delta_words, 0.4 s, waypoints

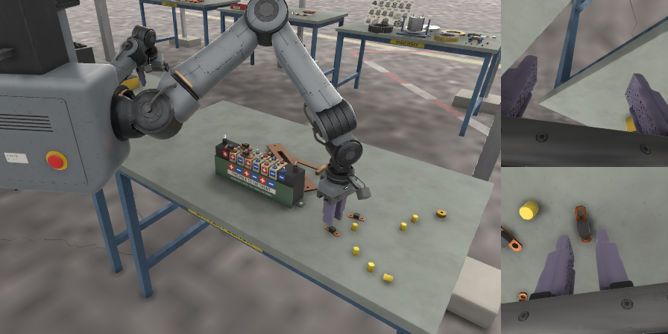R 221 611 752, 0 100 0, -79 0 -62, 26. L -383 476 1447, 2 93 36, -100 0 5, 94. Base. Camera 660, 0 52 85, 100 -1 0

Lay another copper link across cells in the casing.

R right 2 down 28 near 4 tipaway 0 L right 0 B500500500
